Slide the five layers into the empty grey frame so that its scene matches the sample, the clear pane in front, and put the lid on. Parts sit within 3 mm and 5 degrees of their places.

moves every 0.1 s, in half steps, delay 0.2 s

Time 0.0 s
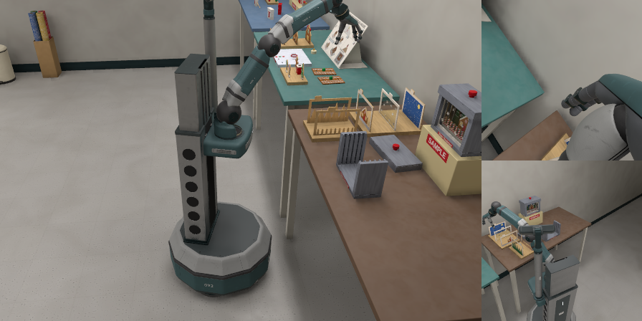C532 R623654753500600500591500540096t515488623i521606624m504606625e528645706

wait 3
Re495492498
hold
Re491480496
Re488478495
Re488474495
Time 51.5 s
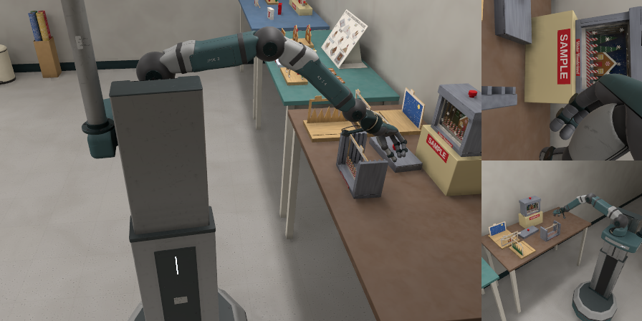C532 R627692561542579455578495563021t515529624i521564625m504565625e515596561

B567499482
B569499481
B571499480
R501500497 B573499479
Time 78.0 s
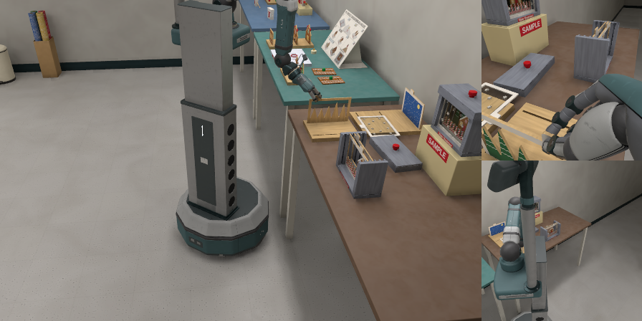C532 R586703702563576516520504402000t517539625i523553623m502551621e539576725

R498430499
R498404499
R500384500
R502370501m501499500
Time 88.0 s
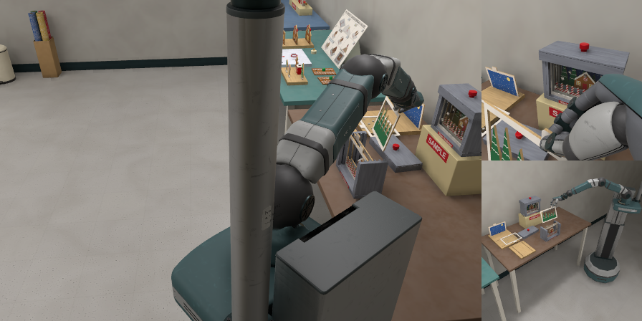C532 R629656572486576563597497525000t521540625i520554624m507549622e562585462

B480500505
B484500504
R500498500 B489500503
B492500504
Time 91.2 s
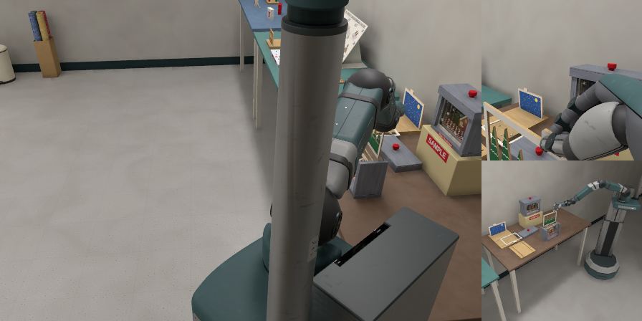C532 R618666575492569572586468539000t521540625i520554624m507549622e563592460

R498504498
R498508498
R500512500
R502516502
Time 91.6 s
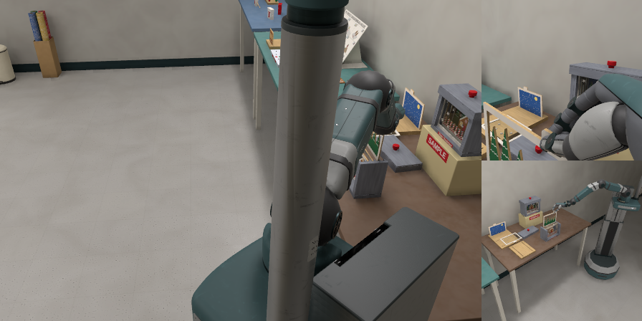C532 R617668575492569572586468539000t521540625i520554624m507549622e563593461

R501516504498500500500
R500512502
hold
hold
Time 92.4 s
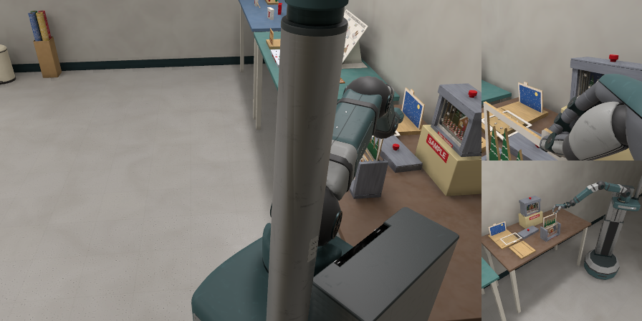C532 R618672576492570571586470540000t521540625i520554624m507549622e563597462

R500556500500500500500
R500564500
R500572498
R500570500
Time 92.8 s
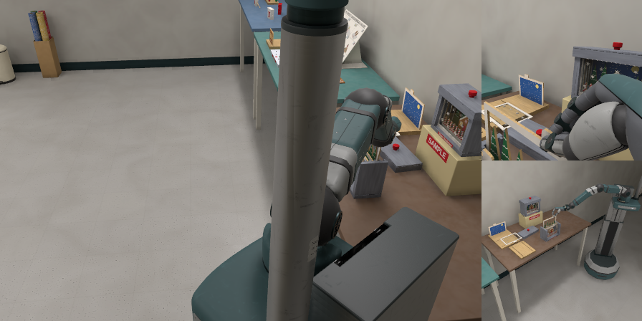C532 R618686576491571570586470541000t521540625i520554624m507549622e564606463

R500566500
R498560498
R500544498
R500528500
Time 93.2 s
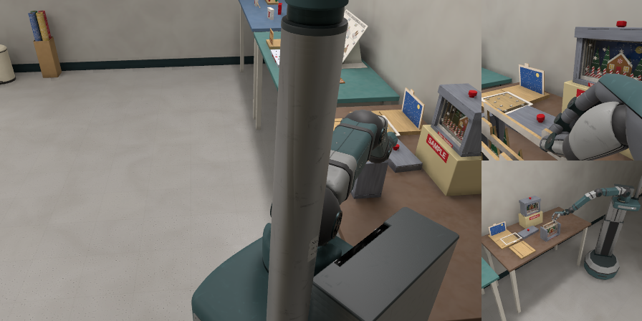C532 R617698576491571570586470541000t521540625i520554624m507549622e564620463

R500512500
hold
hold
Rt498516494i500493497m498494496
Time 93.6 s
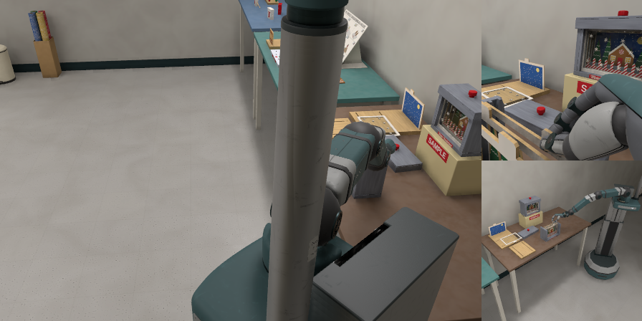C532 R617701576491571570586470541000t521539625i521555624m506549622e564624463

Rt499505498i500498499m500498499
Rt500499500i500501500m501501500
Rt500497500i500503500m501504501
Rt500495500i500505500m501505500
Rt496489499i500512500m500509501
Rt495491499i501508501m499510502
Rt495495499i501504501m497509502
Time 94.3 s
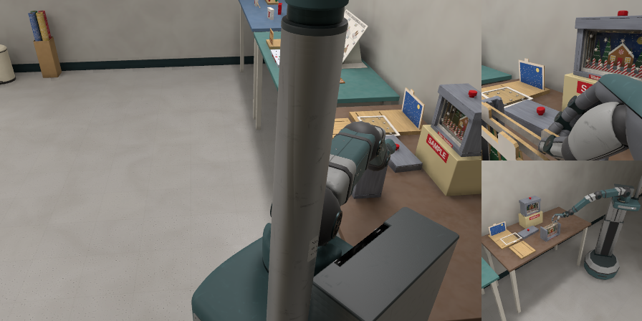C532 R618701576491571570586470541006t521535625i521558624m508553622e564624463

Rt495496501m498505502
Rt495495501i499499500m498503501
R498500500
R498492500t496494501m499501500
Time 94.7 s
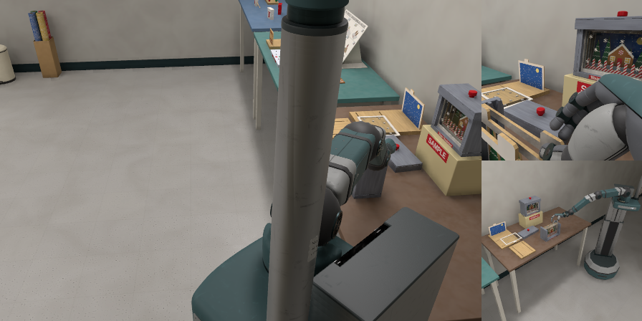C532 R618701576492571570586470541017t517532624i522564625m505563625e564624463

R498480500
R500462500t498494501
R500446500t500498500
R500432500t502502500
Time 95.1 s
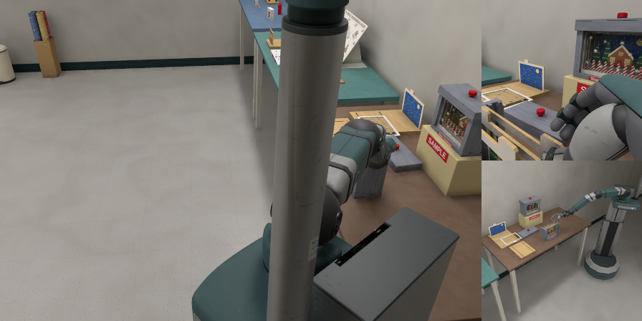C532 R617699576491571570586470541023t513527625i521564625m504564625e564619463

R500428500
R500440500t502503500
R500460500
hold
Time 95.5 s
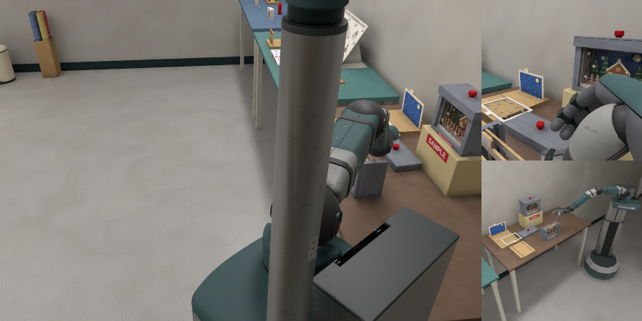C532 R618685576492571570586470541022t514528625i521564625m504564625e564606463

R500494502
R498500500
hold
hold
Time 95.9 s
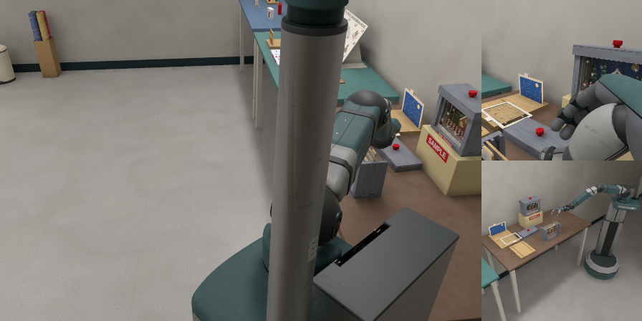C532 R618681576492571570586470541021t515529625i521564625m504564625e564604463

Ri500501501
Rt500496501i500506502m500497498
Rt500483502i499519503m501485486
Rt500469501i496532500m501479468
Rt500465498i495532497m501484457
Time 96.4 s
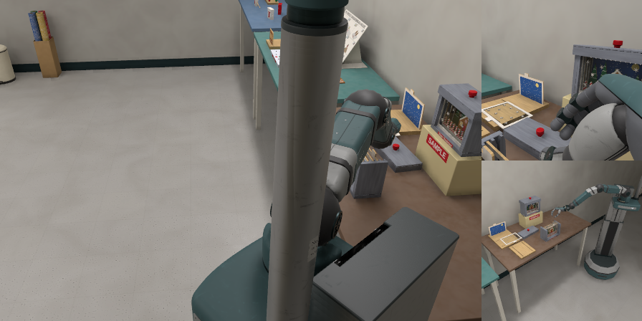C532 R617681576491571570586470541024t515527625i521568627m504562624e564604463

Rt501474496i496522495
Rt500487497m501499485
Rm501500495
Rm500501496
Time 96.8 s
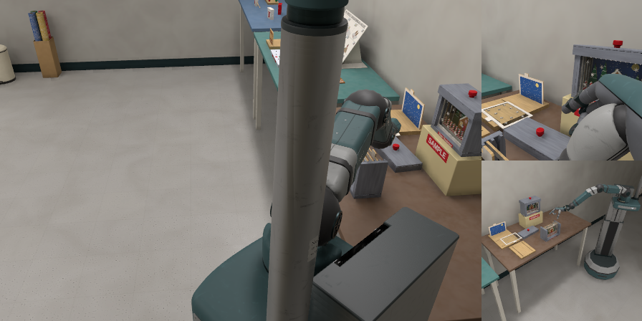C532 R618681576491571570586470541068t515489624i516602625m506543579e564604463

R498500502t500505501i499495500
R483500505498496498500t500511501i499489500
R462500512497492495500t500514501m500500499
R438498518493488495500t500512497i500494498
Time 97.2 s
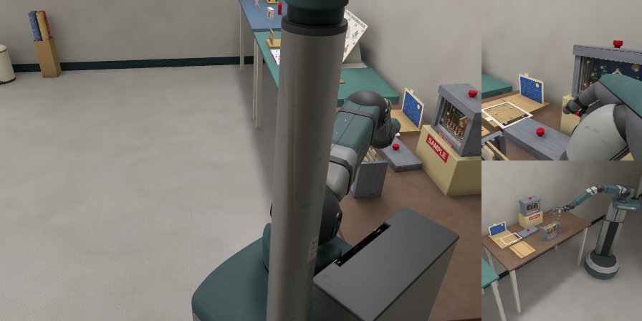C532 R616681577491571570586470542061t515494624i515595627m506544575e563604463

R419500523493484493500t500511492i500492488
R396498525491480490500t500513483i501488482
R382502527490476488500i501490484
R372498525490474486500t500504492i501498493
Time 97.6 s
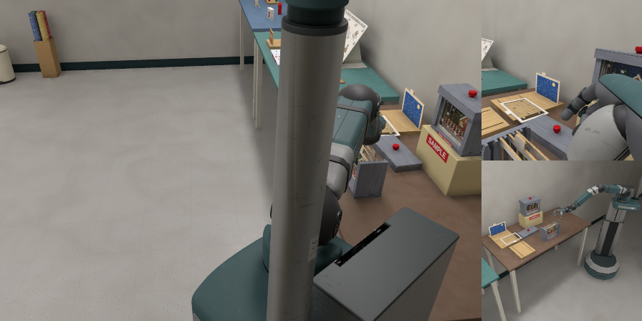C532 R600682581488575565579468552036t516511617i515581615m506544574e557600465

R366500522490474486500i500501501
R365500516490474486500t501506498i501495498m500500498
R366500512490474486500t500502500i500498499m501500500
R365500508492472487500t500505499i501495498m500500498
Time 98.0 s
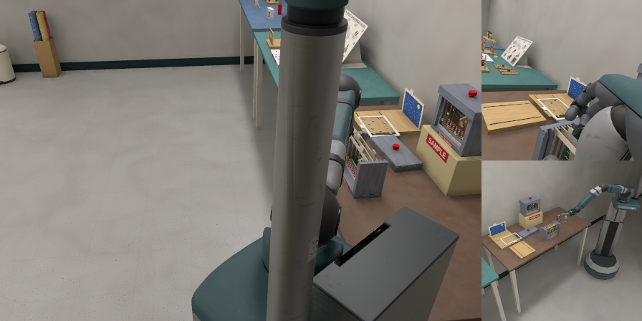C532 R574682585484581557564464568029t516516608i516577609m506544574e546595468

R364500503492472487500t500498499i500502500m500500501
R363502497492472487500
R363500493492472485500t500498499
R364500489492472485500
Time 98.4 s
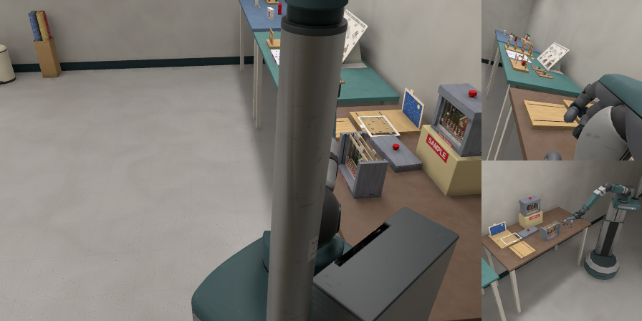C532 R546682585483586549546463581027t516518607i517576607m506544574e535591470

R365500485494472485500
R364502477494470485500
R367500473495470483500
R368500468497470483500
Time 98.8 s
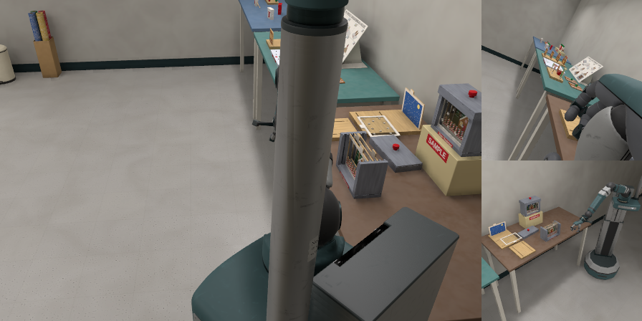C532 R519683581484589542523463590028t516517606i516576607m506544574e523587469

R368502464497470483500
R371500460497470483500
R370500454497470483500
R373502448497470483500
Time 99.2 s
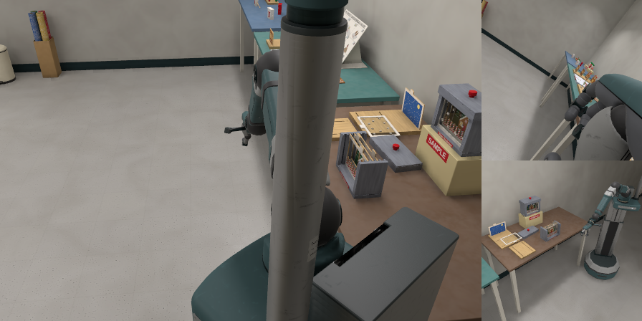C532 R489683573487593536495464593028t516517606i516576607m506544574e512583467

R373500444499468484500
R376502439499468484500
R379500433499468484500
R382500429501468484500
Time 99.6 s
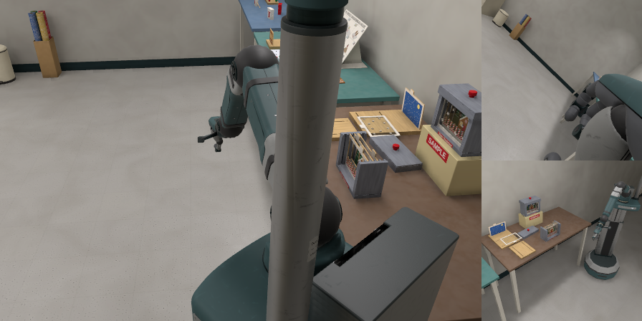C532 R467683563491594533473466590028t516517606i516576607m506544574e501579463

R385502426501466484500
R388502420501466482500
R390502417503466482500
R395502411503466484500
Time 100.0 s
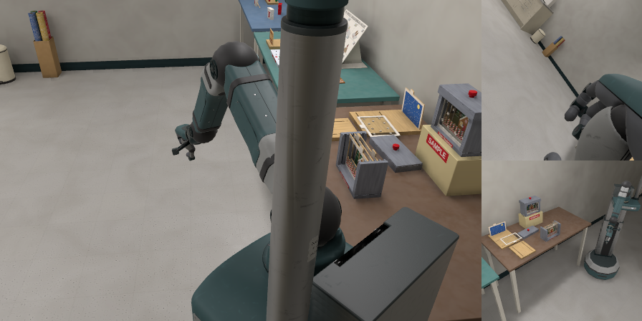C532 R444684548495595531449471581028t516517606i516576607m506544574e490575457

R398500408505466485500
R403502403505464483500
R405502399505464483500
R410502396505464485500
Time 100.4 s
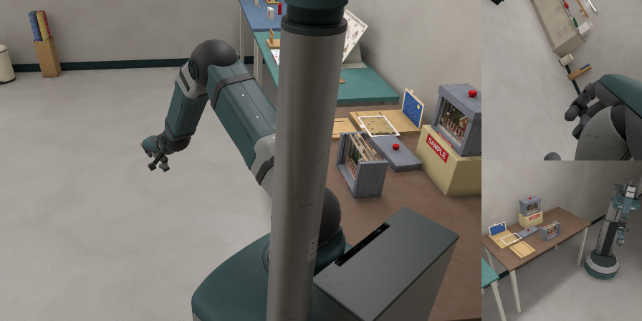C532 R424684529498594534427476564028t516517606i516576607m506544574e480572450

R415502392507464485500
R419502389507462485500
R424502384507462485500
R431502381509462485500
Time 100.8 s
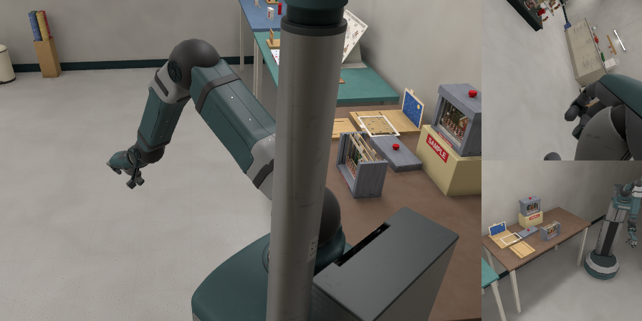C532 R407684508500592538410483541028t516517606i516576607m506544574e472569440

R435502380509462485500
R440502376509460485500
R446502377509462485500
R456502385508464487500
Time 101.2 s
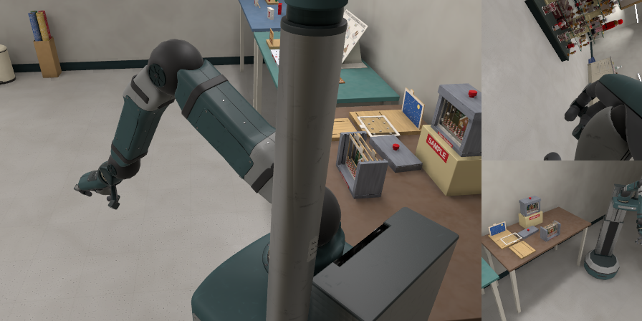C532 R394684484498590544401491514028t516517606i516576607m506544574e465567430

R466502403508470491500
R476502425507476493500
R483502446505484495500
R491500470501492496500
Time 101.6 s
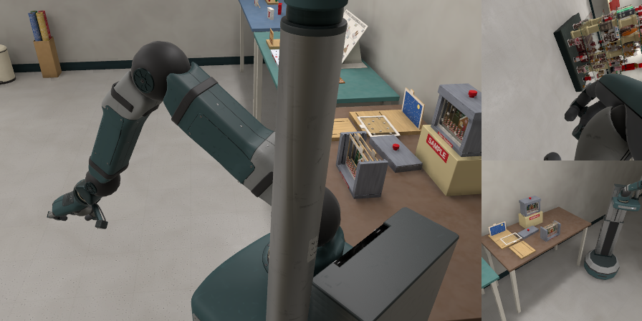C532 R386685464495587549400499491028t516517606i516576607m506544574e461565421

R496500487
R498500498500500500500
hold
hold
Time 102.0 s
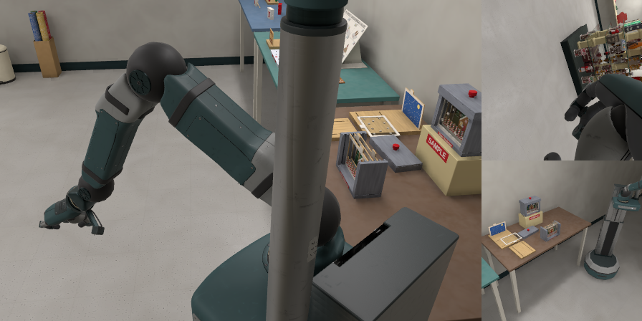C532 R385685460494587550401500487028t516517606i516576607m506544574e461564419

hold
B503500497
B508500491
B514500483
B519500476
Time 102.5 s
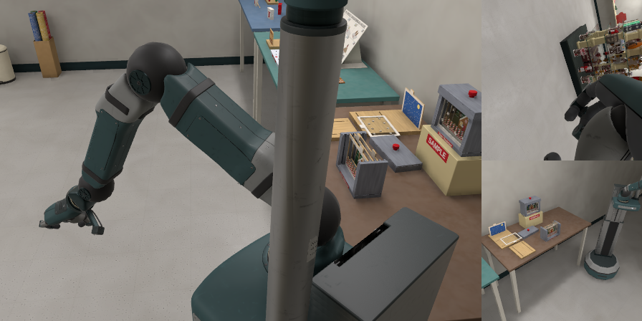C532 R385685462494587550401500488028t516517606i516576607m506544574e460564421

B524499470
R502500502 B530499463
B536499457
B541498452
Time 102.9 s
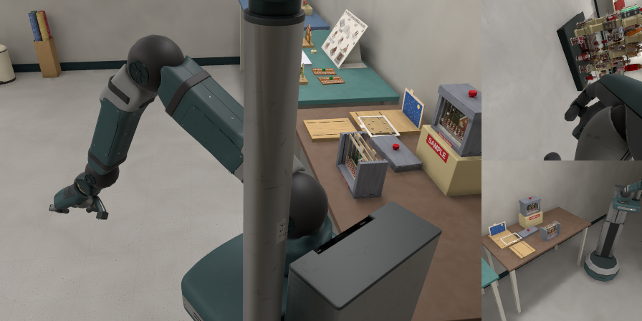C532 R387685482499587550400500497028t516517606i516576607m506544574e458564434

B545498445
B549497441
B554497436
B557496431
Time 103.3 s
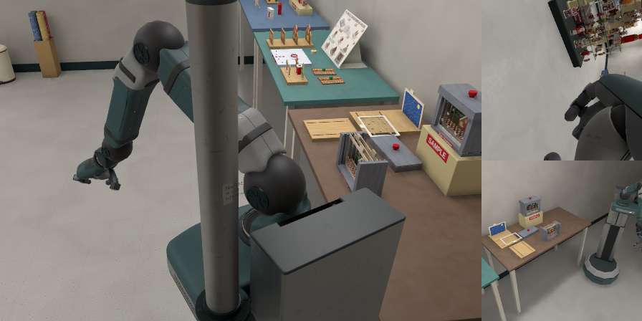C532 R393685518506587550401500512028t516517606i516576607m506544574e457564460

R501500504 B561496428
R503500504 B564495424
B566495421
B568494417
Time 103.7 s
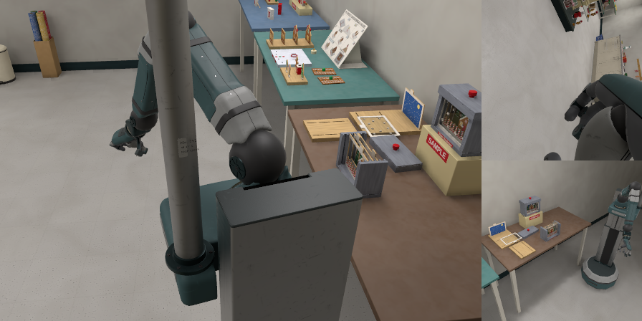C532 R411685564517587547405501532028t516517606i516576607m506544574e461564494

B570494417
B572494415
B573494414
R503500501 B573494413
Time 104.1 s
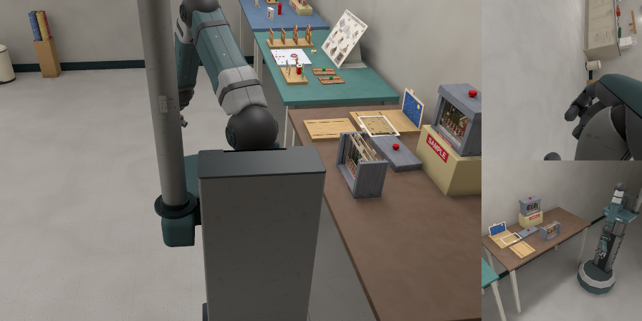C532 R450685618529587541418501557028t516517606i516576607m506544574e476564532

B574494413
B573494413
B572494414
B570494415
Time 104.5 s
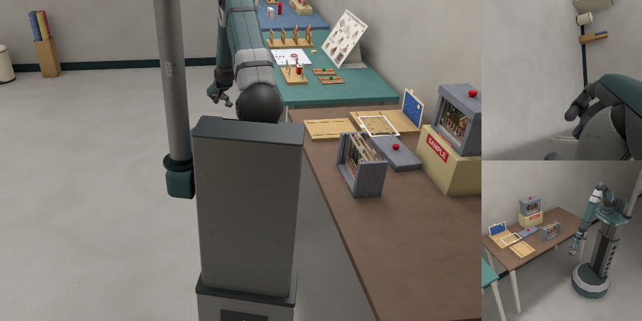C532 R490685653537587533433501574028t516517606i516576607m506544574e500564567

B568494418
B566494421
B564495426
B561495429
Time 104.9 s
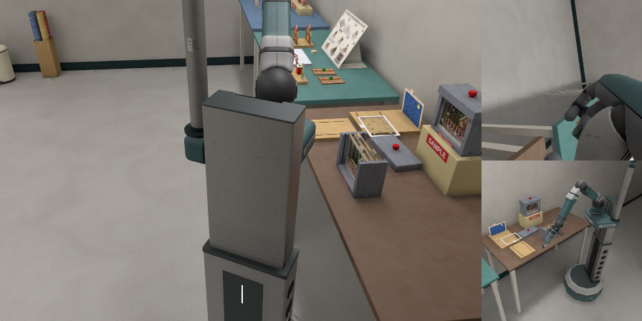C532 R548685681545587522456501590028t516517606i516576607m506544574e530564593

B558495432
B554496437
R499498497 B550496444
B545497449
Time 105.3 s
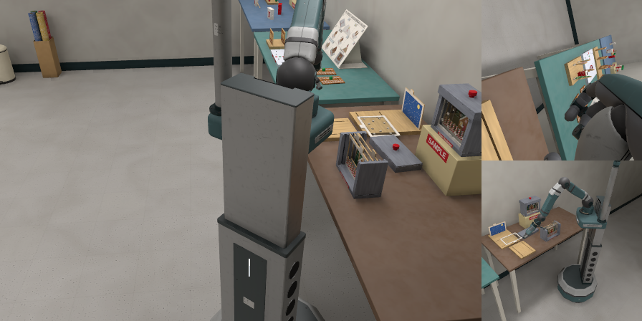C532 R595685691548587512474501597028t516517606i516576607m506544574e561564609

B540497455
B535498463
B530498468
R498498500 B525498475
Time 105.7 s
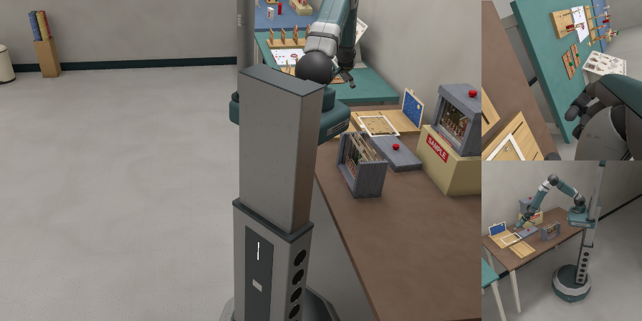C532 R625685692549587506487501599028t516517606i516576607m506544574e584564616

B519499482
R496500500 B514499490
B508499494
hold
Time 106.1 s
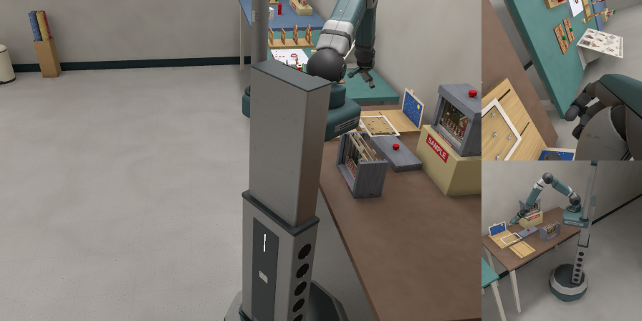C532 R641685692550587503493500600028t516517606i516576607m506544574e595564619

hold
hold
hold
R502500500
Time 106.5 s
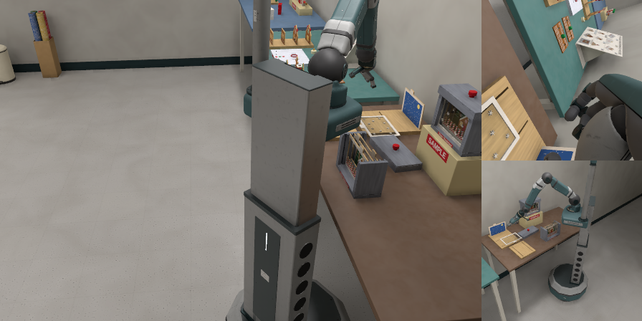C532 R641685692550587503493500600028t516517606i516576607m506544574e596564619

hold
hold
hold
hold
